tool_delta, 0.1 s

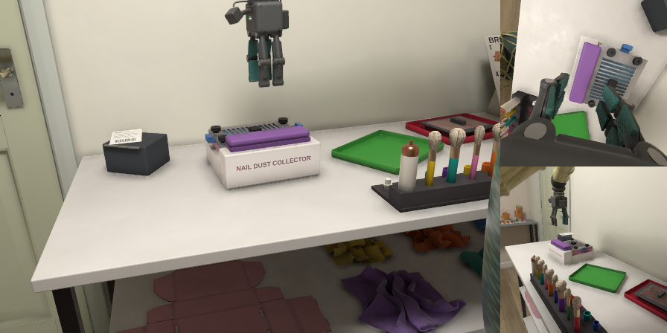R 26 153 910, 0 100 0, -29 0 96, 60. Base. Camera 387, -2 37 93, 100 4 0

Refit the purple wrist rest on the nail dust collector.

done
